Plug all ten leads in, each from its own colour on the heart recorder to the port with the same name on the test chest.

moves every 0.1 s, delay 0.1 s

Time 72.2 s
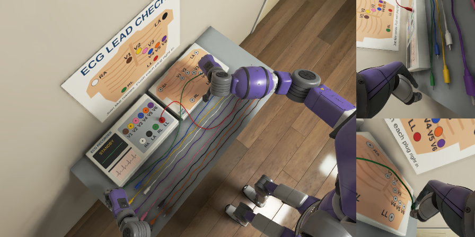C574 R531733375533587537439490578001t514536624i516557625m507545563r490543556e605699339 L429749243430571496508502400005t515468624i516438625m506457574r490460566e503681167

R492483487488502515500t502511496i502489496
R492486487488502515500
R492492486488502515500t501511496
R492497486489502515500
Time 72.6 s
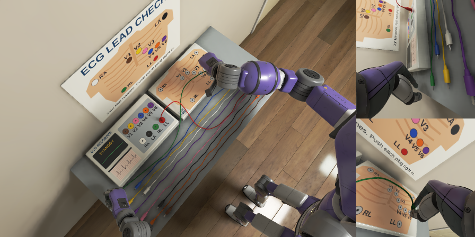C574 R527726368512597520443490582001t515535624i516557625m507545563r490543556e608699340 L429748243430571496508502400005t515468624i516438625m506457574r490460566e503681167

R492499487489502515500
R493500487488502515500
R493500487488502515500
R492500487489502515500e510510497
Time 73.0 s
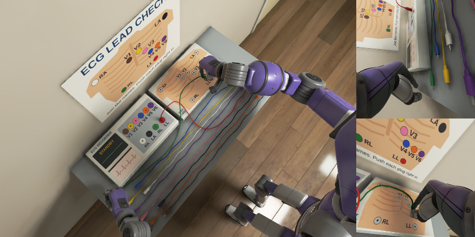C574 R523726362490599502448493585001t514535624i516557625m507545563r490543556e612704338 L429748243430571496508502400005t515468624i516438625m506457574r490460566e503681167

R492501486489502515500
R492501486488502516500
R492502487488502516500
R492503487489502515500
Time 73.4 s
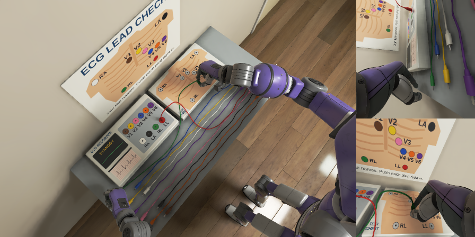C574 R518726355467593486452496588001t514535624i516557625m507545563r490543556e616709336 L429748243430571496508502400005t515468624i516438625m506457574r490460566e503681167

R493508488491502512500
R494513490493501509500
R496519493496500505500
R498524496498500503500
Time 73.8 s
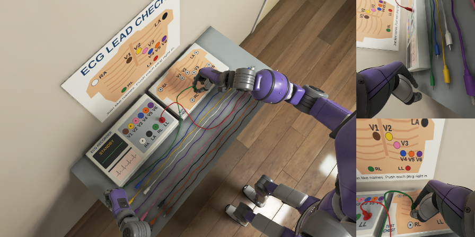C574 R515730350452584476454500589001t514535624i516557625m507545563r490543556e619716332 L429748243430571496508502400005t515468624i516438625m506457574r490460566e503681167

R498526496499501502500
R498524496499501502500
R498518497
R499512499499500501500
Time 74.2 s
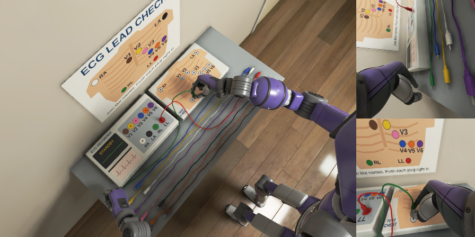C574 R514740348450583474455500589001t514535624i516557625m507545563r490543556e622721328 L429748243430571496508502400005t515468624i516438625m506457574r490460566e503681167

hold
R500502500
hold
hold
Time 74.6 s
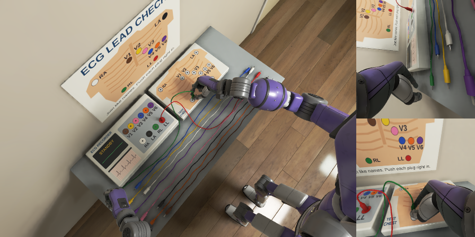C574 R513743348449582474455501589001t514535624i516557625m507545563r490543556e622722327 L429748243430571496508502400005t515468624i516438625m506457574r490460566e503681167

hold
hold
hold
hold
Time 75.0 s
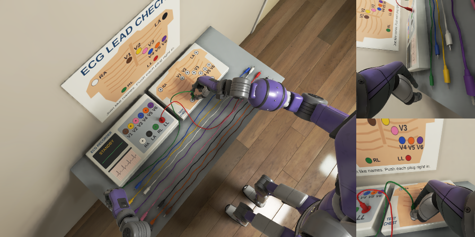C574 R513743348449582474455501589001t514535624i516557625m507545563r490543556e622722326 L429748243430571496508502400005t515468624i516438625m506457574r490460566e503681167

hold
hold
hold
hold
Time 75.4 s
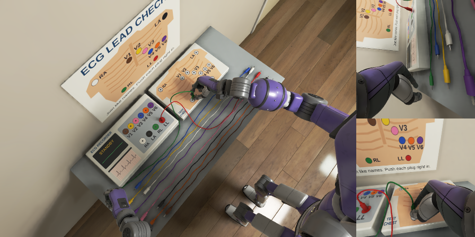C574 R513743348449582474455501589001t514535624i516557625m507545563r490543556e622722326 L429748243430571496508502400005t515468624i516438625m506457574r490460566e503681167

hold
hold
hold
hold
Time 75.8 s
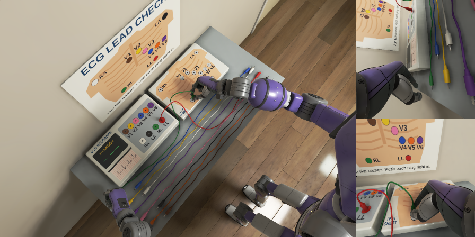C574 R513743348449582474455501589001t514535624i516557625m507545563r490543556e622722326 L429748243430571496508502400005t515468624i516438625m506457574r490460566e503681167

hold
R500502500
R500505501500500499500e501498502
R499508501
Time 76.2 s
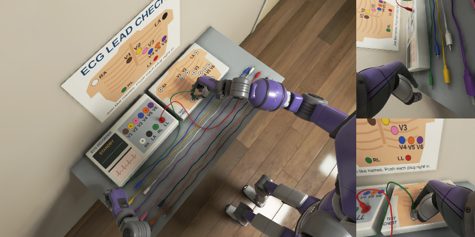C574 R513743348449582474455501589001t514535624i516557625m507545563r490543556e622722326 L429748243430571496508502400005t515468624i516438625m506457574r490460566e503681167

R499508501
R500509499499500500500
R501507499
R501506500
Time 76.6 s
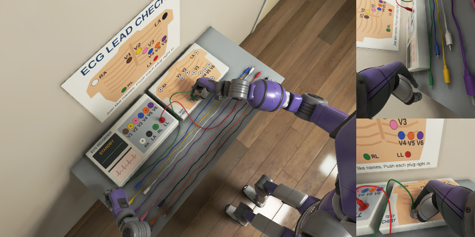C574 R513746348450582473455501589001t514535624i516557625m507545563r490543556e622722326 L429748243430571496508502400005t515468624i516438625m506457574r490460566e503681167

R501506500t501515495i502487495
R500505500t501517494i502485494
Rt501520493i503482493
Rt502522492i504480492
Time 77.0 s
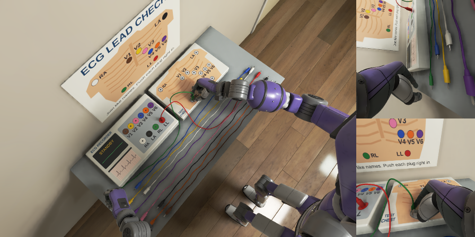C574 R513748348449582473455501589001t514535624i516557625m507545563r490543556e622722326 L429748243430571496508502400005t515468624i516438625m506457574r490460566e503681167

Rt502524490i504478490
Rt502524490i504476489
Rt503526489i505474488
R500503500t503527488i504473487
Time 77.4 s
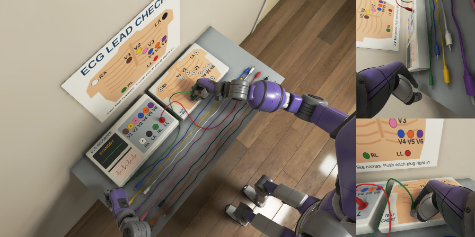C574 R513748348450582473455501589000t514536624i518557625m507545563r490543556e622722326 L429748243430571496508502400005t515468624i516438625m506457574r490460566e503681167

R500504500t503528487i504473486
Rt504528487
R501505500
hold
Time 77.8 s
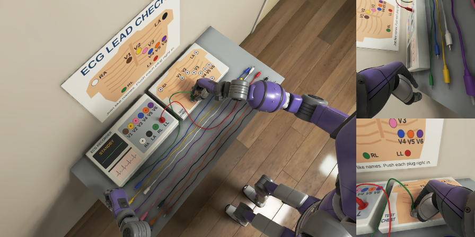C574 R513748348449582473455501589000t514537624i517557625m507545563r490543556e622722326 L429748243430571496508502400005t515468624i516438625m506457574r490460566e503681167

R501505500
R501507500
R501510500
R501512499
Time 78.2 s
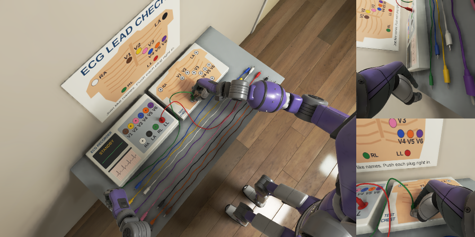C574 R513748348449582473455501589000t515537624i517557625m507545563r490543556e623723326 L429748243430571496508502400005t515468624i516438625m506457574r490460566e503681167

R501513499
R501514499
R501512499
hold
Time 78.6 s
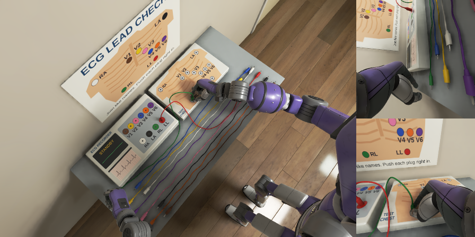C574 R513750348448581473455501589000t516536624i517556625m507545563r490543556e623723325 L429748243430571496508502400005t515468624i516438625m506457574r490460566e503681167

R501511499
hold
hold
R500504499t500520492i503480491
R500498500t500506498i501494498
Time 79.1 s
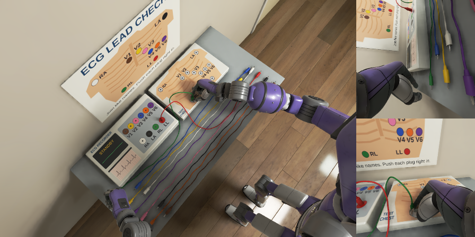C574 R514750348449582473455501589000t517537624i517557625m507545563r490543556e623723325 L430748243430571496508502400005t515468624i516438625m506457574r490460566e503681167

R500497500t500499500i499500500
R501497501t500499500i499501500
R504495502t500499500i499501500
R508493504t501498500i500501500
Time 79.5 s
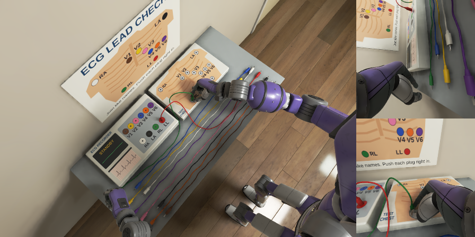C574 R514749349450582473455502589002t516535624i517559626m507545563r490543556e623723325 L429748243430571496508502400005t515468624i516438625m506457574r490460566e503681167

R512490506501500499500
R516486508502499498500t499498500i499502500m500498503r500498504
R521484509504499495500m500499504r500497506
R524484510507498491500i499502500m500500505r500497507 L500501501500501500500
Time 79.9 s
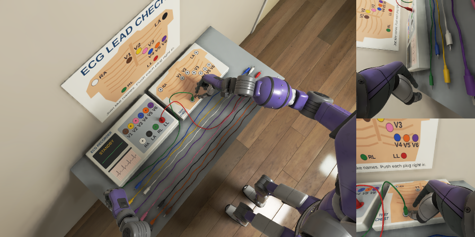C574 R520744352452584475454500589004t516533624i516560626m507544565r490542558e627721328 L429748243430571496508502400005t515468624i516438625m506457574r490460566e503680167

R525485510510497488500m500500504r500499506e512483517 L500501501500502500500
R527486510511497487500m500498505
R528486510512497486500m499498504 L499500500500501500500
R528485510512497485500m499499503 L499500500500502500500
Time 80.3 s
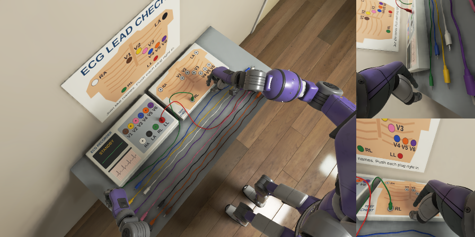C574 R533737357468594487451495587005t516532624i515562626m507543571r490540565e633715335 L429749243430571497506502400005t515468624i516438625m506457574r490460566e503680167

R529485510512496485500m500500502r500500501 L500500501
R528487510511496485500m500501502 L500500501500501500500
R528490510512497485500 L500500501500501500500
R528494510512497486500 L499500500500502500500
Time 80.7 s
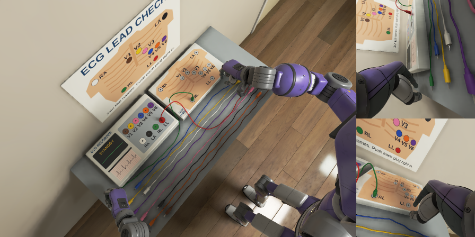C574 R546731362490599505445491583005t516532624i515562626m506543573r490540566e637708340 L429748244429571499504502400005t515468624i516438625m506457574r490460566e502680168

R528501510512497486500
R528507510512497485500 L500500501500501500500
R529511510512497485500 L500500501500501500500
R528513510512497486500 L500500501500502500500
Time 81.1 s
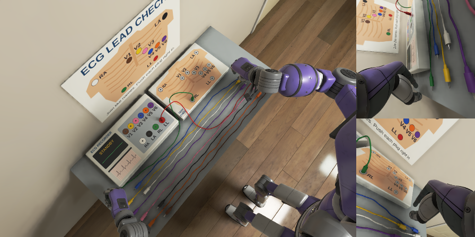C574 R560732367511597524439488578005t516532624i515562626m506543574r490540566e643704342 L429748244429571500502502400005t515468624i516438625m506457574r490460566e502679168

R528513510512497486500
R529513510512497486500e516492501 L500500500500501500500
R529513510512497485500 L499500500500502500500
R529514510512497485500
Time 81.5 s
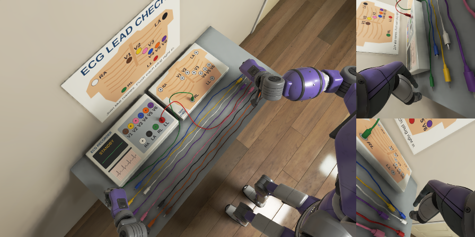C574 R573738372530586542432488573005t516532624i515562626m506543574r490540566e650701342 L429748244429571502499502400005t515468624i516438625m506457574r490460566e502678168

R528515510512497486500 L500500501501501500500
R526515509512497486500 L501501501500502500500
R520516507511497487500 L500500501
R513517504510497489500 L499499501500501500500
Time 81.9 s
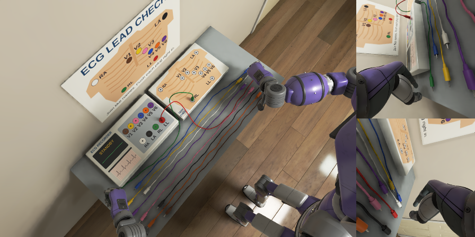C574 R586743377544569558427490567005t516532624i515562626m506543574r490540566e656700341 L429748244429571504497502400005t515468624i516438625m506457574r490460566e501677169

R506515501507498491500 L500501501
R501511500505499494500
R500506500
hold
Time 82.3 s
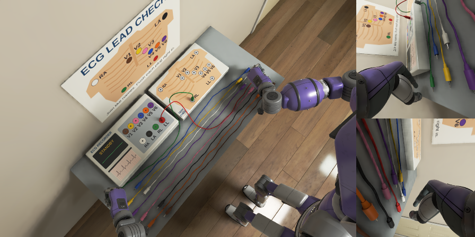C574 R588749378550557566424492564005t516532624i515562626m506543574r490540566e655703340 L429749245429571504496502400005t515468624i516438625m506457574r490460566e501677169

hold
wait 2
L500505500
L500510500
L500514499
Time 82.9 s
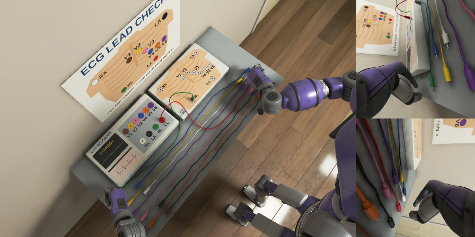C574 R588749378550557566424492564005t516532624i515562626m506543574r490540566e655703340 L429749245430571504496502400005t515468624i516438625m506457574r490460566e501677169

L500516499
L500515500
L500512500
L500510500
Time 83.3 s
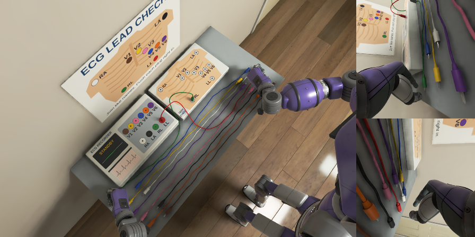C574 R588749378550557566424492564005t516532624i515562626m506543574r490540566e655703340 L429756245430571504496502400005t515468624i516438625m506457574r490460566e501682171

L500509500
L503507501501498501500
L505504500500495501500
L507502498499493501500
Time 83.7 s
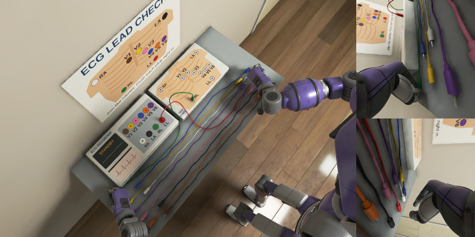C574 R588749378550557566424492564005t516532624i515562626m506543574r490540566e655703340 L429760245429570504497503400005t515468624i516438625m506457574r490460566e503687171

L508500498500491502500
L508501498500489503500
L508500498500488503500
L508500500500486503500
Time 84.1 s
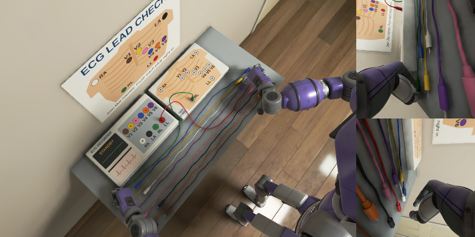C574 R588749378550557566424492564005t516532624i515562626m506543574r490540566e655703340 L433760244428569494511502401005t515468624i516438625m506457574r490460566e507695168

L508500501499483503500
L508501501499482504500
L508500501499483504500
L508501501499482504500
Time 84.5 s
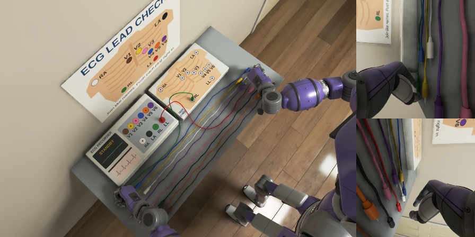C574 R588749378550557566424492564005t516532624i515562626m506543574r490540566e655703340 L436760243428565476534503406005t515468624i516438625m506457574r490460566e511703169

L507501502499482504500
L508501502499482504500
L507501502499483504500
L506501502499483503500
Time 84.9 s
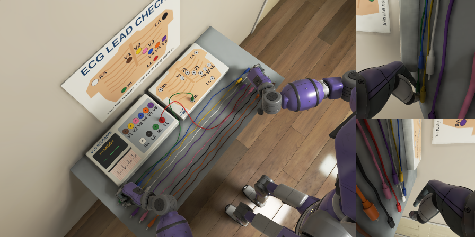C574 R588749378550557566424492564005t516532624i515562626m506543574r490540566e655703340 L440760243434561457558505419005t515468624i516438625m506457574r490460566e514711177

L506501502499483503500
L506501501499485503500t500501500
L505501501499489503500
L502501501500494501500
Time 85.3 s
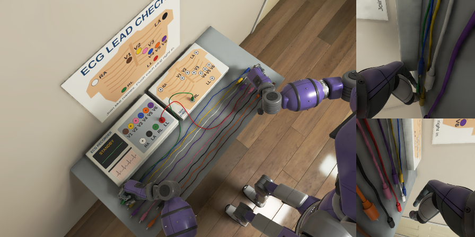C574 R588749378550557566424492564005t516532624i515562626m506543574r490540566e655703340 L443760242444558441576507435005t514468624i516438625m506457574r490460566e516718187

L501501501500498500500
Lt502501501
L500500500
hold
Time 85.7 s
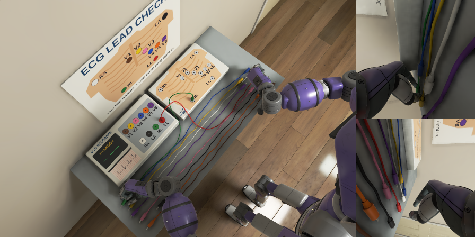C574 R588749378550557566424492564005t516532624i515562626m506543574r490540566e655703340 L443760243447557438579508440006t514468624i516438625m506457574r490460566e516719189

hold
hold
Lt503500500
R500501500
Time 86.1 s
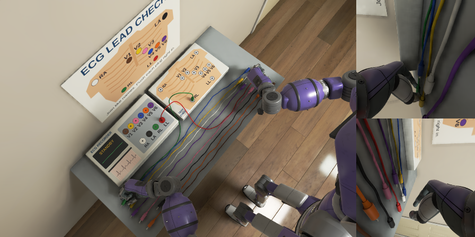C574 R588749378550557566424492564005t516532624i515562626m506543574r490540566e655703340 L443760243447557438579508440006t514468625i516438625m506457574r490460566e516719189

R500504501
R501508502 L500501500
R501512503500501500500 L500501500500499500500t502501500
R501515504 L499501500500498500500
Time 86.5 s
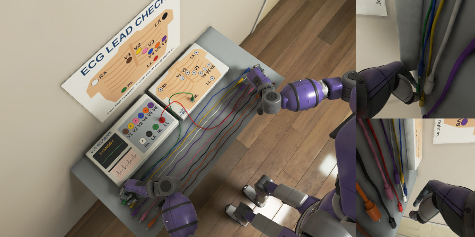C574 R589751379550557566424492564005t516532624i515562626m506543574r490540566e655703339 L443760243447557438579508439005t515468625i516438625m506457574r490460566e516719189

R501516504500501500500 L499501500500498500500
R500515503 L499501500500498501500t502502500
R500513501 L499502499500498501500
R500510500e497501500
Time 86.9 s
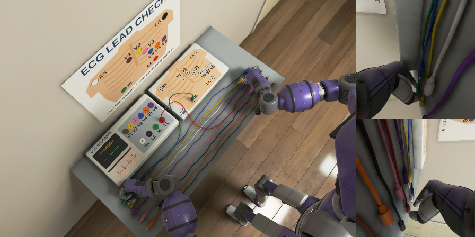C574 R589757380551557565425492566005t516532624i515562626m506543574r490540566e654706338 L443760242449557436581508442005t515467624i516438625m506457574r490460566e516719191

R500507500 L500502499500499500500
R500504500
Lt502503501
Rt500499501
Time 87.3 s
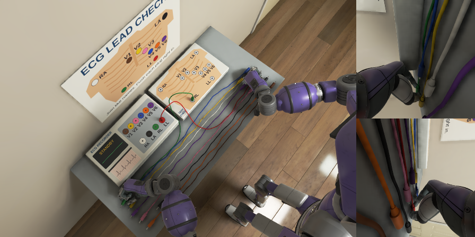C574 R589760380551557565425492566005t515533624i515562626m506543574r490540566e653707338 L443760242449557435582508443005t515467624i516438625m506457574r490460566e516719192

R500501500 L500502500
Rt501498501
hold
Lt503503501
